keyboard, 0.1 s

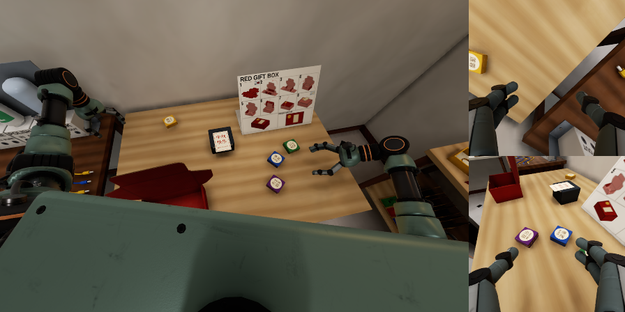R 336 586 284, -80 59 11, 13 -1 99, 90, tips 0 -54 146, 12 53 147, -12 53 147. L -556 563 437, 0 100 0, -65 0 -76, 91, tips 0 55 145, 12 -53 147, -12 -53 147. Base. Camera 738, 0 89 46, 100 0 0

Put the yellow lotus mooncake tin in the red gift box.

B 21 -11 -2.7
